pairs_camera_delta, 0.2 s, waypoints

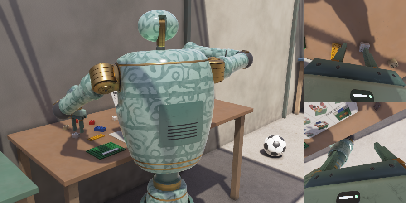R 206 -77 1766, 1 96 27, 86 -14 48, 110. L -415 158 1761, 2 96 26, -79 -15 60, 50. Base. Camera 692, -1 -96 -28

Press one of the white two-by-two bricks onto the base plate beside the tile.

R: position x=+0 y=+0 z=+0 | L: position x=-21 y=-2 z=+20 rotation rx=+0.5 ry=-0.8 rz=+0.5 | base forward=+0 left=+0 turn_left=+0.0
